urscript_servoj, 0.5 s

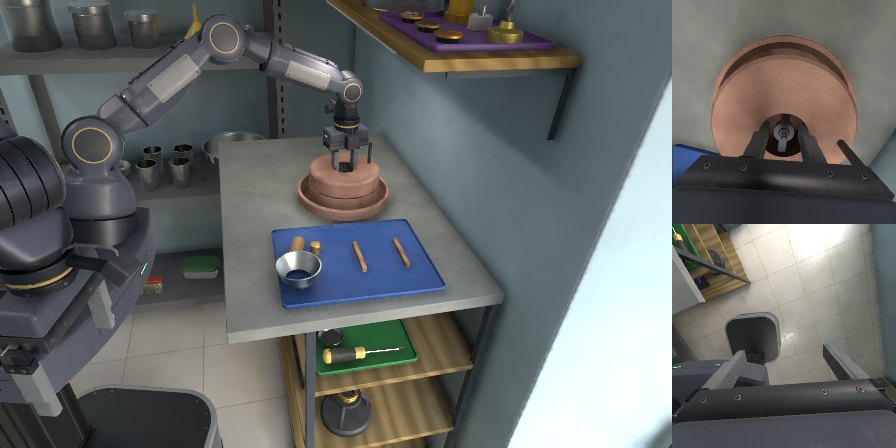R joints 84 -26 57 121 4 64 -30, 291 -307 231, 0 0 -100, 0 -100 0, 110. L joints 25 49 1 55 -20 68 100, 570 470 86, 0 0 -100, 89 46 0, 41. Torso joints 543. Camera 585 -634 653, -2 83 -56, 100 5 3
servoj([1.4744, -0.4506, 0.9947, 2.1051, 0.0740, 1.1202, -0.5218]) # right
rq_move(0) # right
servoj([0.4366, 0.8537, 0.0166, 0.9646, -0.3541, 1.1916, 1.7374]) # left
rq_move(160) # left
set_torso([0.543])

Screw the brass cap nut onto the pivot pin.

servoj([1.4743, -0.4507, 0.9948, 2.1037, 0.0740, 1.1216, -0.5216]) # right
servoj([0.4340, 0.8485, 0.0161, 0.9659, -0.3536, 1.1954, 1.7382]) # left
rq_move(174) # left
